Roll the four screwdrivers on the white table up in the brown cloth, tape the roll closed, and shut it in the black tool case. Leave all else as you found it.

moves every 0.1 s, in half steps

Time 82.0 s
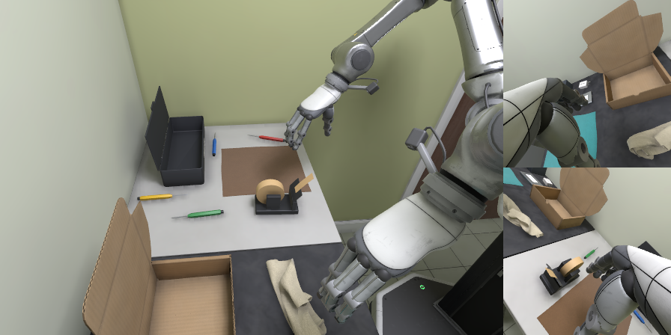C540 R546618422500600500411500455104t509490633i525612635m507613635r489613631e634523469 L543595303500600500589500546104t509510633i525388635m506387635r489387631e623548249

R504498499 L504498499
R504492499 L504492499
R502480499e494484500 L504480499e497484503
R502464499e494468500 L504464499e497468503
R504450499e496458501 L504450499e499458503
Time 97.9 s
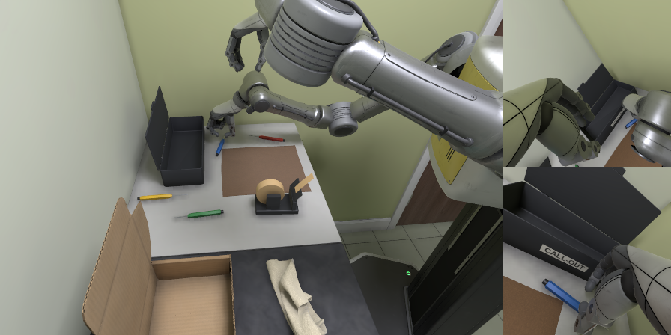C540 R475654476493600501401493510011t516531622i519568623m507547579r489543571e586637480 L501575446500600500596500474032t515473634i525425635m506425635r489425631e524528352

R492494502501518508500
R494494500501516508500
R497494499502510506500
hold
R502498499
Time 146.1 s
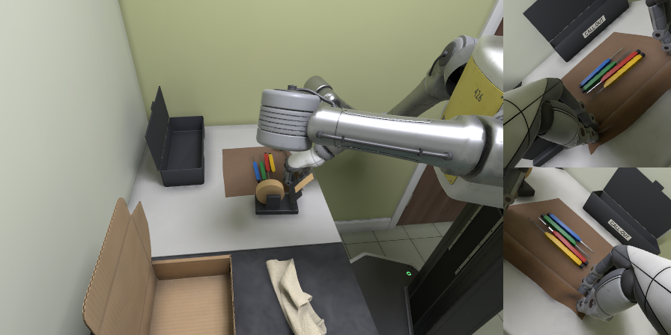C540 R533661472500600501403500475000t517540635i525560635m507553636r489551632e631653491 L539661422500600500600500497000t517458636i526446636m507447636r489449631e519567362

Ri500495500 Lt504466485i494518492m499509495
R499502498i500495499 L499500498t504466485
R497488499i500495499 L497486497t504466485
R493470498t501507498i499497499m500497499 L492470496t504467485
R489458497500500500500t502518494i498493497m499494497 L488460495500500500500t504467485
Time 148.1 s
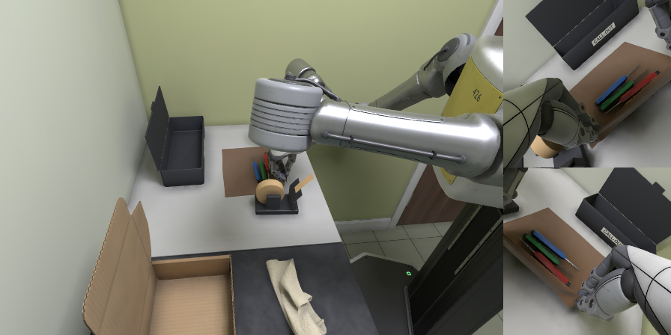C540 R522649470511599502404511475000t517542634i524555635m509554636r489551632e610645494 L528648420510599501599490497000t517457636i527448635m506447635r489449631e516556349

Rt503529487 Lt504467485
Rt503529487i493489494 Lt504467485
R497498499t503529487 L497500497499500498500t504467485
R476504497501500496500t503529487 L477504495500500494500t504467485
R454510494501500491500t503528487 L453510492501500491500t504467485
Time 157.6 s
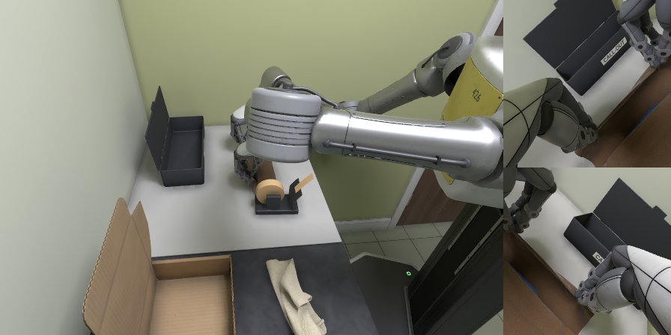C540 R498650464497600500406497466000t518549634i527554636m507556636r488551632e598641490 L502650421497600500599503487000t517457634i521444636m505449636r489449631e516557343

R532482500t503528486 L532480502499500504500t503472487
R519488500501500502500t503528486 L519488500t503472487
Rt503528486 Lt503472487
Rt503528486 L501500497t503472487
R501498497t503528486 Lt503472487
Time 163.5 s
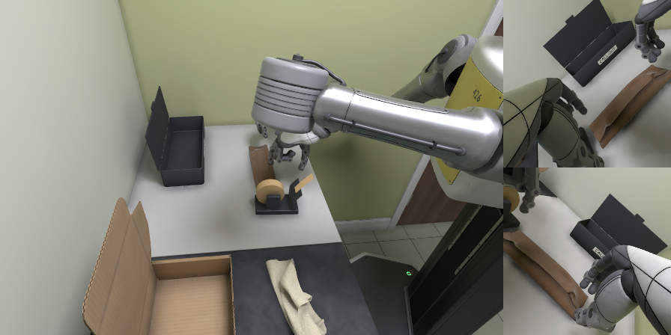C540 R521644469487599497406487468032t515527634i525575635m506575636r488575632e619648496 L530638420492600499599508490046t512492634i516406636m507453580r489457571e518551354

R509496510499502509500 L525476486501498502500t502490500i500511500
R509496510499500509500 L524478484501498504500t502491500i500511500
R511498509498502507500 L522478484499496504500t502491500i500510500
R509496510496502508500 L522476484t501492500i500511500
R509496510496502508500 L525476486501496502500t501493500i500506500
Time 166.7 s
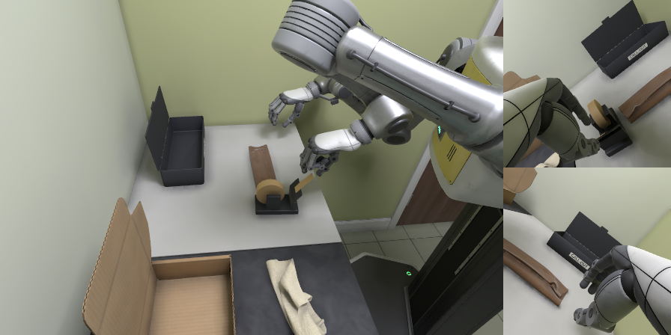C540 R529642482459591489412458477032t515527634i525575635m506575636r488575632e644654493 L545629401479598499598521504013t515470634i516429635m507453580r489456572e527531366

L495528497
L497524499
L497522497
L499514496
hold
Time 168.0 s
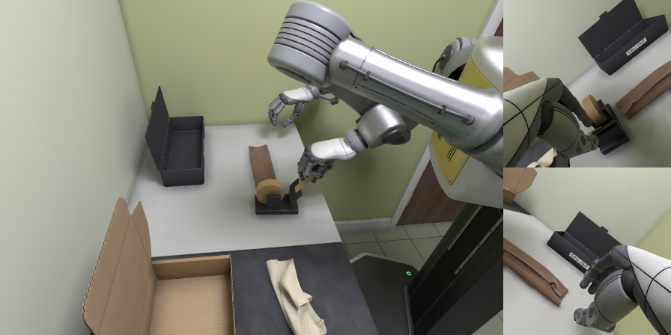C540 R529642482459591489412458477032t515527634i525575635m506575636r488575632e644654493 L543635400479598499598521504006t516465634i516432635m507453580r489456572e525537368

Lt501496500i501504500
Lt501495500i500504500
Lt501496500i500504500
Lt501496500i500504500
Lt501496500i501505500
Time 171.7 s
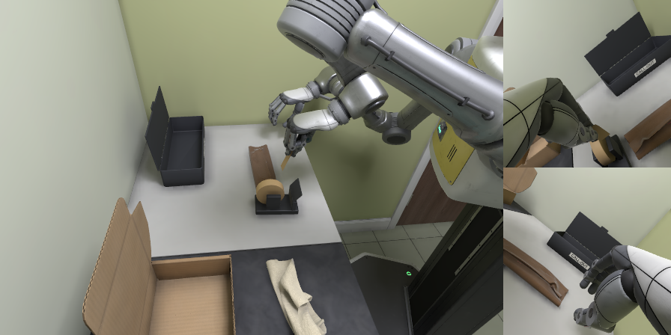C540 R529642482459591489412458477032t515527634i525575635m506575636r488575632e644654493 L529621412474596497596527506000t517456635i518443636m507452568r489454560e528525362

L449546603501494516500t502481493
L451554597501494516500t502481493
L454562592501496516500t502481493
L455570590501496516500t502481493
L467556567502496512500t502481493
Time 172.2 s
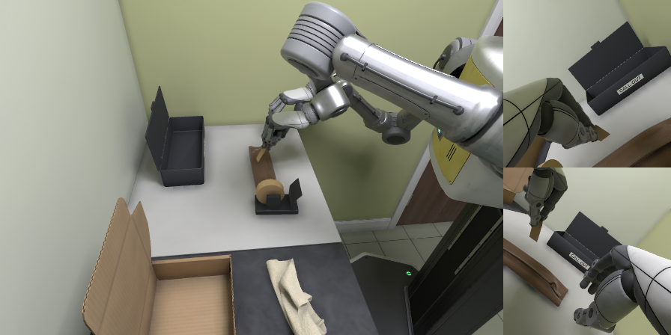C540 R529642482459591489412458477032t515527634i525575635m506575636r488575632e644654493 L514636438461592494591540511000t517456635i518443636m507452568r489454560e533543386

L485526532t502481493
L497504505503502503500t502481493
Lt502481493
Lt502481493
Lt502481493
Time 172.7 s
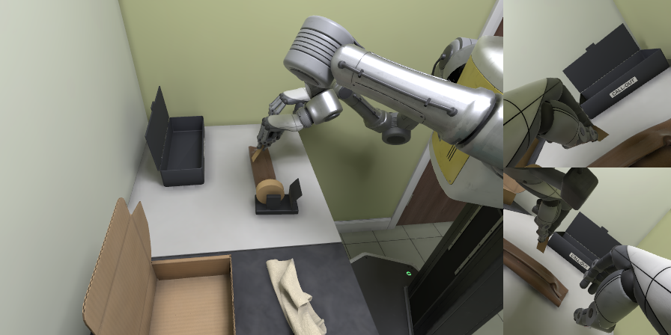C540 R529642482459591489412458477032t515527634i525575635m506575636r488575632e644654493 L512640442458591494590542512000t517456635i518443636m507452568r489454560e534547389

Lt502481493
L500498500t502481493
Lt502481493
Lt502481493
Lt502481493
Lt502481493
L502500499t502481493
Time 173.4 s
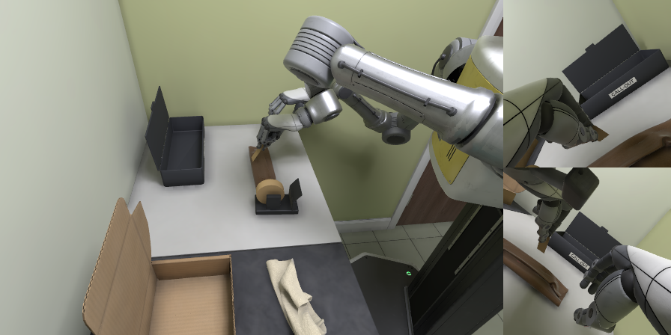C540 R529642482459591489412458477032t515527634i525575635m506575636r488575632e644654493 L512640443458591494590542512000t517456635i518443636m507452568r489454560e534547389

L508510498500502506500t502481493
L514522498499504511500t502481493
L518528498499504509500t502481493
L518528498499502504500t502481493
L516526497503500495500t502481493
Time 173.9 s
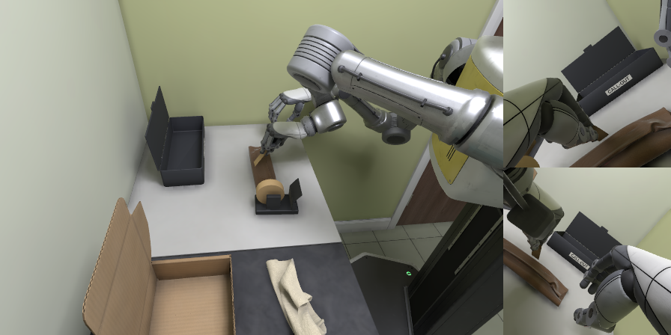C540 R529642482459591489412458477032t515527634i525575635m506575636r488575632e644654493 L515646443453588495588547509000t517456635i518443636m507452568r489454560e537552394

L514524498503500482500t502481493
L510522499502500474500t502481493
L508520499503500472500t502481493
L505518496503500470500t502481493
L503518497504502467500t502481493
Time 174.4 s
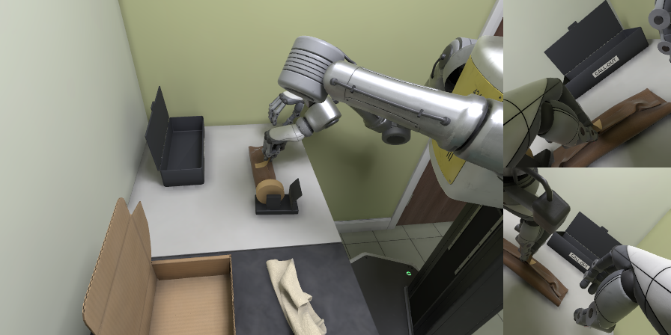C540 R529642482459591489412458477032t515527634i525575635m506575636r488575632e644654493 L518653443476597497597524510000t517456635i518443636m507452568r489454560e532555387

L501518497503502472500t502481493
L499518498503500476500t502481493
L499518498502500480500t502481493
L499516498502500487500t502481493
L499508498502500493500t502481493
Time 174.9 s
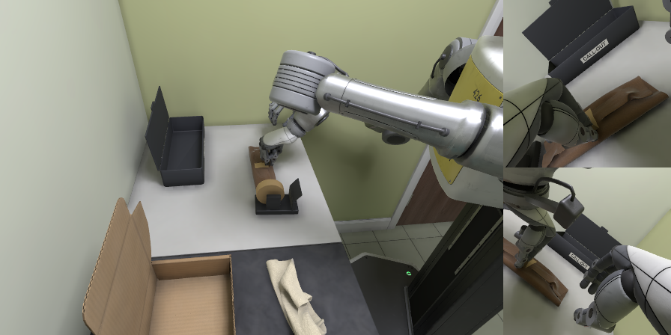C540 R529642482459591489412458477032t515527634i525575635m506575636r488575632e644654493 L519657444494600499599506510000t517456635i518443636m507452568r489454560e527558380

L501508497t502481493
Lt502481493
Lt502481493
Lt502482494i503517494
L505508496t501490496i502509497m500500502r500501502
L508508498t499507499i499490501m500502507r500501506
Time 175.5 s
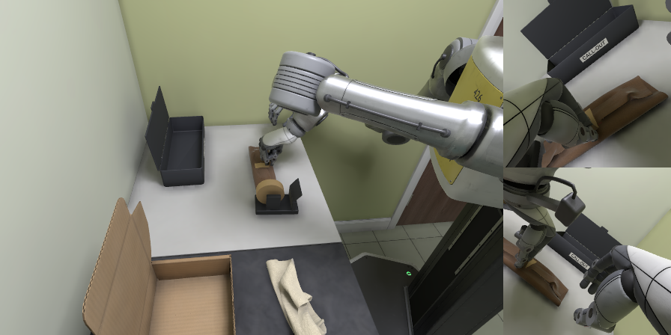C540 R529642482459591489412458477032t515527634i525575635m506575636r488575632e644654493 L519657444495600500599505510000t517456635i518443636m507452568r489454560e526558379

L510508499t497518499i498482500m500501508r500500508
L510508499t497519499i498480500m500500507r500500507
L511508496t497519499i498477497m500500506r500501505
L509506495t499509499i499480497m500500502r500502504
L508506498t500501500i499484498m500500502
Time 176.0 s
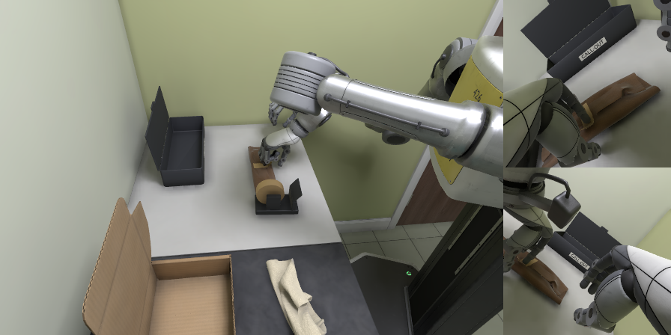C540 R529642482459591489412458477032t515527634i525575635m506575636r488575632e644654493 L521658444495600500599505510021t514477634i517426634m507453578r489455570e527559380

L508502498i499491499m500500502r500501501
L510498499i499497500m500500502
L512498498i499501501
L510500499t500499500i500504502
L508500498i500506502
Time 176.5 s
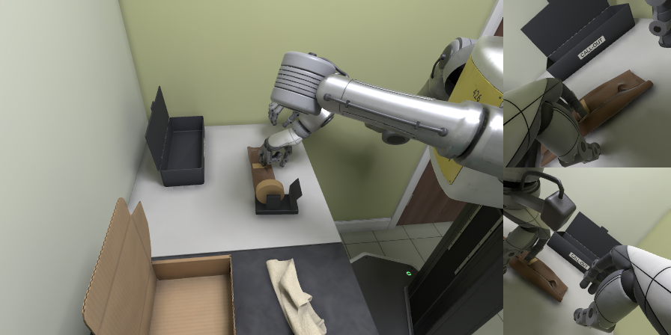C540 R529642482459591489412458477032t515527634i525575635m506575636r488575632e644654493 L523659444494600500599506510026t514476634i515414634m507453580r489457571e528559381

L506500498i501507501
L506500498i501508501
L512492498i501508500
L521486500i501508500
L516498499i501506500
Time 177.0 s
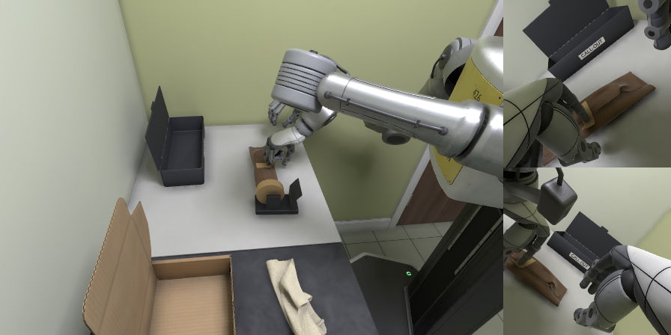C540 R529642482459591489412458477032t515527634i525575635m506575636r488575632e644654493 L526657444494600500599506510021t514475634i516423635m507453580r489457571e528558382

L510512499i500501500
L504514499
L501504497i500498500
L497486497498500501500
L491470497499500503500i500499501
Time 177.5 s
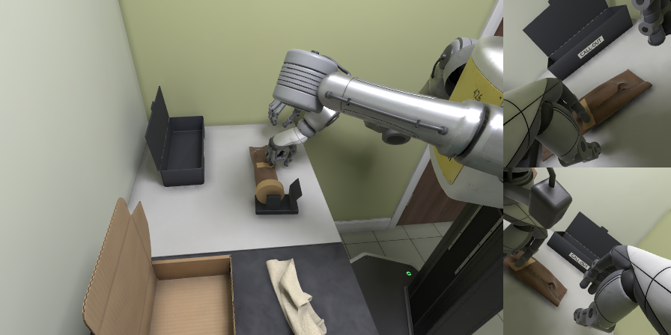C540 R529642482459591489412458477032t515527634i525575635m506575636r488575632e644654493 L526657444494600499599506510021t514475634i517423635m507453580r489457571e529558383

L473470496499500504500
L462484493501500504500
L464506493501500502500
L471520495
L484524497
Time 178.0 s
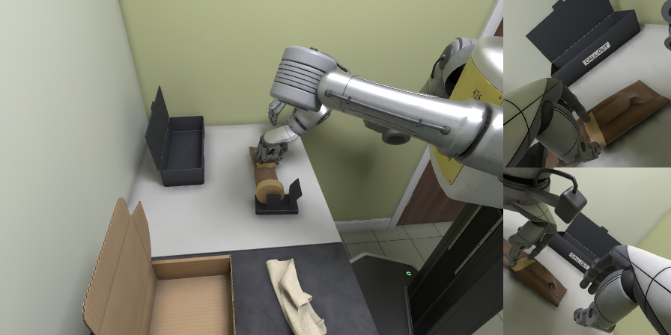C540 R529642482459591489412458477032t515527634i525575635m506575636r488575632e644654493 L518656443492600499599508510021t514475634i517423636m507453580r489457571e527557380

L495522497
L499512498
hold
hold
hold
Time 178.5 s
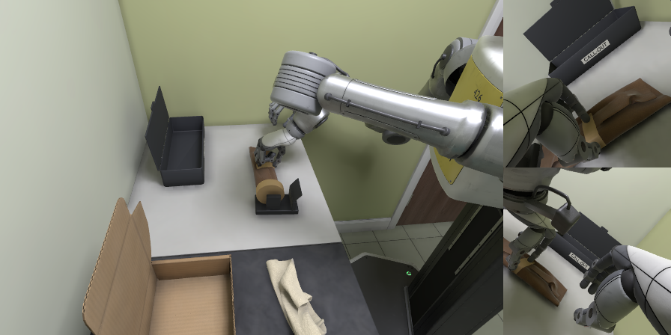C540 R530642482459591489412458477032t515527634i525575635m506575636r488575632e644654493 L517658443491600499599509511021t514475634i516423636m507453580r489457571e527559381

hold
hold
R480504483503504489500 L503486497501504497500
R459510469505510475500t500497500i500503500m500503500r500504500 L501468491501506496500
R450510463505512471500t499493500i500507500m500507500r500507500 L497462470500508494500
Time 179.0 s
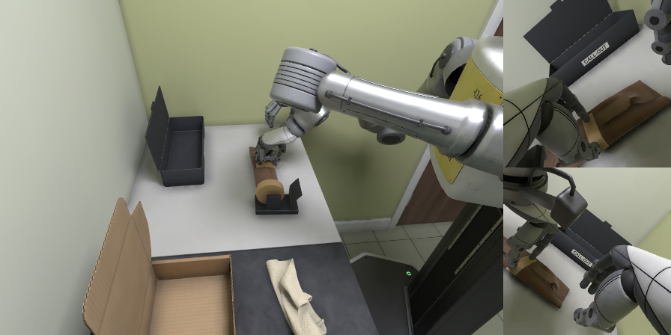C540 R525644479467594492408466479033t515526634i525575635m506575636r488576632e636654492 L517655443492600499599508508021t514475634i516423636m507453580r489457571e526556379

R454510462505510471500t498490500i500510500m500510500r500510500 L496468449499512492500
R454510462507510470500t498489500i500511500m500511500r500511499 L496476430501514491500
R454510462507512470500t498489500i500511500m500511500r500511499 L495482418501512491500
R452510463505512471500t498489500i500511500m500511500r500511500 L493486412499512492500
R456510468504510473500t498489500i500511500m500511500r500511500 L493488418499512492500
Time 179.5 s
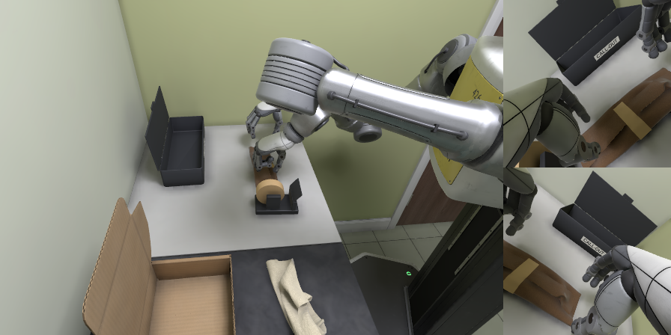C540 R513648470494600499401494489065t512511634i525591636m506591636r488592631e611649489 L516650425499600501600501497021t514475634i516423636m507453580r489457571e520547359

R474504479503506482500t498489500i500511500m500511500r500511500 L498492448498508494500
Ri500508500m500508500
Rt499495499
L503498501500500500500
hold
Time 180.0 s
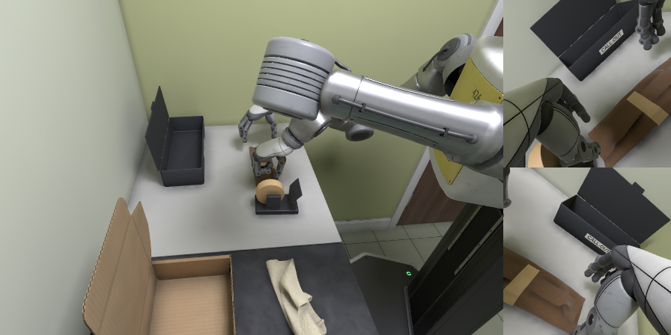C540 R511648467502600500400502491087t510499634i525603636m506603636r488603631e604646487 L516649418502600500600498493021t514475634i516423636m507453580r489457571e519544352

hold
hold
R502500499 L501498497
hold
R501500497
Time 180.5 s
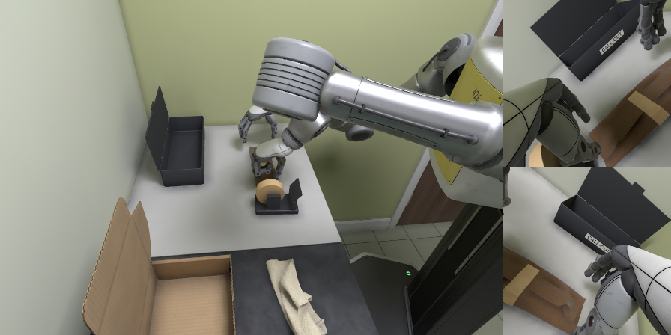C540 R510649467502600500400502491088t510499634i525603636m506603636r488603631e604646487 L515649418502600500600498493021t514475634i516423636m507453580r489457571e519544351

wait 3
R502498499 Lt500501500i500499500
Lt498508502i501490502m499499512r500501505
Lt496521502i501478501m498490533r499498528
Lt495528500i504474500m497462550r498477552
Lt496526497i506479498m498440542r497438553
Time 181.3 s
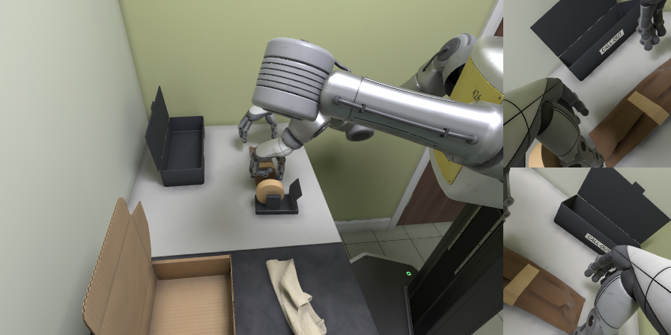C540 R510649467502600500400502491088t510499634i525603636m506603636r488603631e604647487 L515649418502600500600498493054t511494636i518403637m505443614r488456600e519544352

Li507485498m501445522r500438532
Lt499508498m503471505r501453508
Lm502488499r502481499
Lr501491499
R501510497 L503510497500498500500t501494501i500505501m500502499r500503499
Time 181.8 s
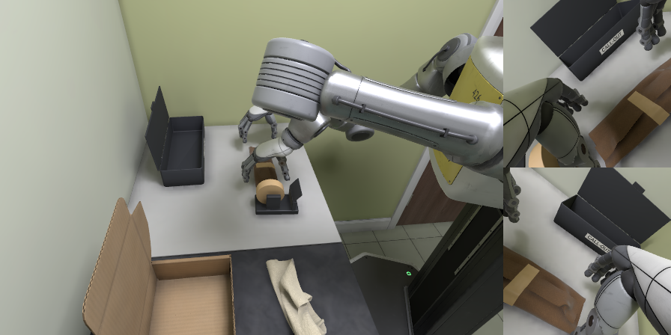C540 R510649467502600500400502491088t510499634i525603636m506603636r488603631e604647487 L515649418502600500600498493104t509510633i525388635m506388636r489388632e519544351

R502532493500496500500 L506532494500496500500t501493501i500507501r500504500
R502542493 L508542493i500506500m500505500r500504500
R501538496 L507538496t501496500i500503500m500505500r500505500
R501530497 L503532497t500499500i500499500m500501500
R501528497 L501528497t500494501i500502501m500502500
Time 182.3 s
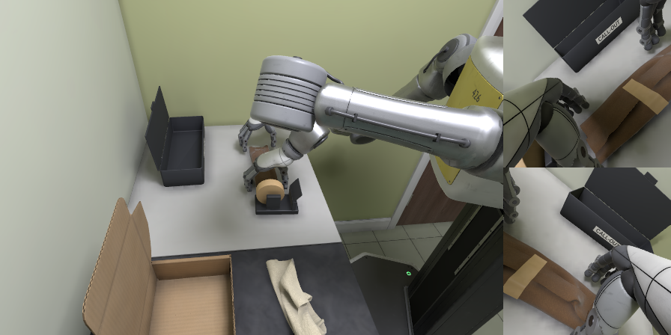C540 R510658466502600500401502489088t510499634i525603636m506603636r488603631e609649486 L516658417502600500600498495091t510502634i525395636m506395635r489396631e518552354

R501522497 L504522499t500499500i500502500m500502500
L502510499t500497500i500502500m500502500
Lt500493500i500503500m500503500
R502500499 Lt500486501i500506501m500505501
Lt500488501i500507501m500506501
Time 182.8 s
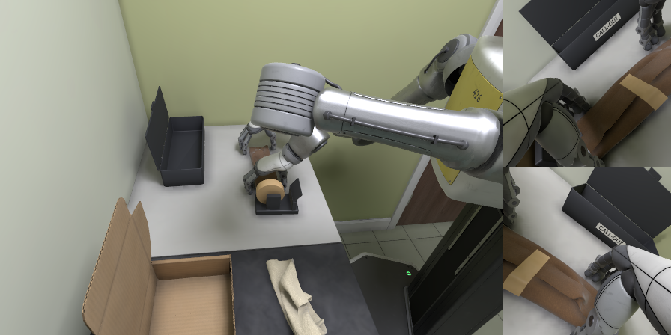C540 R510661466502600500401502489088t510499634i525603636m506603636r488603631e610650485 L516661417501600500600499495080t511494635i525399636m506396635r489397631e518554355

Rt501504500i500498500m500497500r500496500 Lt499504499i500499499m501504500r500504500
Rt501506500i500496500m500495500r500494500 Lt499505499i500499499m501505500r500505500
Lt499504499i500500499m500505500r500505500
Rt501506500i500496500m500495500r500495500 Lt500499499i500503499m500505500r500505500
Rt501506500i500496500m500495500r500495500 Li500504500m500505501r500505500
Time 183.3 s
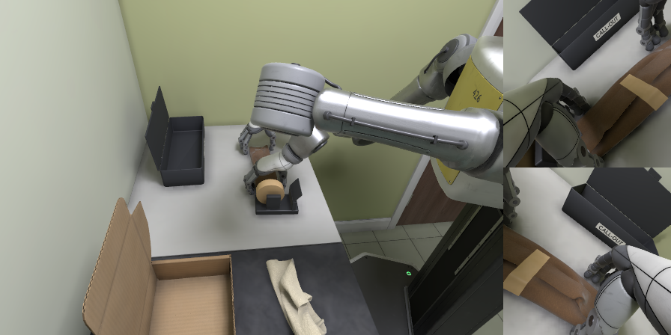C540 R510661466502600500401502489078t511505634i525599636m506599635r488597631e610650485 L516661417501600500600499495076t511493634i525402635m506401635r489402631e518554355

Ri500496500m500495500r500495500 Lt500497500i500505500m500505501r500505500
Rt501505500i500496500m500495500r500495500 Lt501496500i500506500m500505500r500505500
Rt501505500i500496500m500495500r500495500 Lt501496500m500505500r500505500
Rt501505500i500496500m500495500r500495500 Lt501496500i500505500m500505500r500505500
Rt501505500i500496500m500495500r500495500 Lt501496500i500505500m500505500r500505500
